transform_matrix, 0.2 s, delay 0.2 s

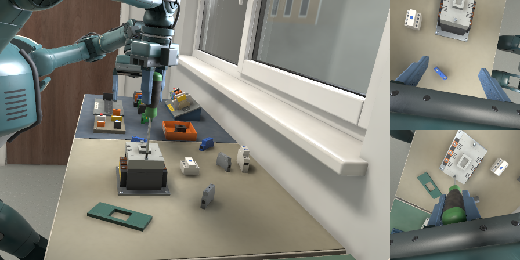R 422 -92 233, 0 1 -100, 65 76 0, 29. L 385 144 174, 3 -46 -89, -100 -8 1, 96. Base. Camera 377 -850 402, 19 94 -29, 98 -16 12
right matrix: -0.760 0.650 0.000 0.422 0.650 0.760 0.005 -0.092 0.004 0.004 -1.000 0.233; gripper: 0.029
left matrix: 0.076 -0.997 0.032 0.385 -0.883 -0.082 -0.463 0.144 0.464 0.007 -0.886 0.174; gripper: 0.096
base: 0.000 0.000 0.000

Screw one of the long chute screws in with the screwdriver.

right matrix: -0.541 0.841 -0.001 0.421 0.841 0.541 0.008 -0.093 0.007 0.004 -1.000 0.239; gripper: 0.000
